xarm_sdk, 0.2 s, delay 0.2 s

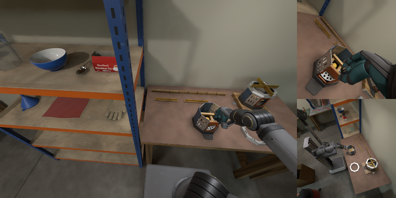R 387 -165 147, 8 -2 -100, 100 5 8, 22, tips 12 22 105, 18 57 105, 3 57 105. Base. Camera 18 165 668, 68 6 -73, 9 -100 0
arm.set_servo_cartesian([387.3, -164.7, 147.0, 175.7, 1.3, 93.0])
arm.set_gripper_position(232)
arm.move_thumb(12.0, 22.4, 104.5)
arm.move_index(18.0, 57.2, 105.2)
arm.move_middle(2.8, 56.7, 105.3)
base.move(0.0, 0.0, 0.0)

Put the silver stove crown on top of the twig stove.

arm.set_servo_cartesian([395.5, -258.4, 146.8, 176.9, 0.4, 71.5])
arm.set_gripper_position(792)
arm.move_thumb(12.6, -4.8, 104.6)
arm.move_index(18.0, 83.8, 105.4)
arm.move_middle(3.2, 83.7, 105.5)
base.move(-0.1, 0.1, 0.0)
